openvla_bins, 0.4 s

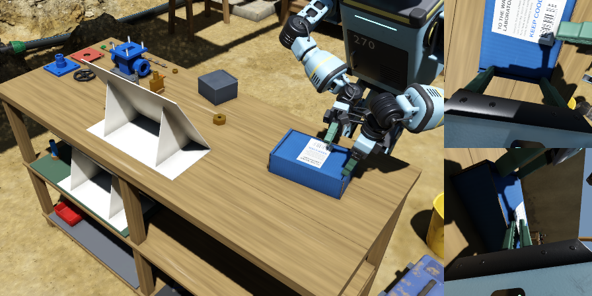R 334 -24 1357, -47 73 -49, -11 -61 -79, 7. L 387 40 1277, -22 67 71, 53 -53 66, 96. Base. Camera 924, 1 -78 -63

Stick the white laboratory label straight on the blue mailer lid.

134 107 129 137 124 120 29 128 128 128 128 128 128 222 128 128 128
